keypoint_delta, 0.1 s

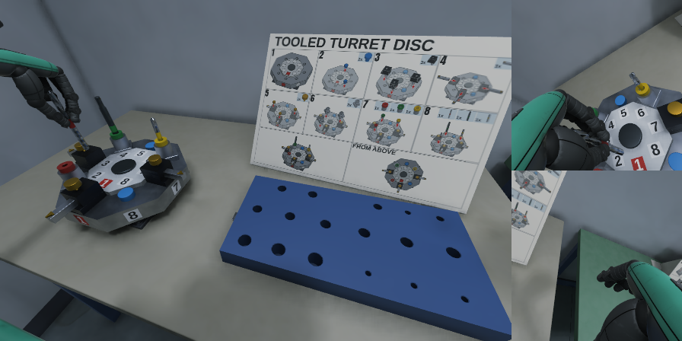R 473 82 87, -1 100 0, 67 0 74, 96, tips 15 -12 123, 21 106 124, 4 106 125, -13 107 122, -28 104 102. L -370 173 382, 1 100 3, -11 3 -99, 2, tips 16 -37 124, 24 -53 125, 7 -56 125, -10 -41 60, -22 -40 55. Base. Head 17 32. Camera 388, -3 64 77, 100 4 0

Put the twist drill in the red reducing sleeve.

R500500500 L439499507500501506498501497t500496499i500500500m500504498r500500500l500501500 B500500500
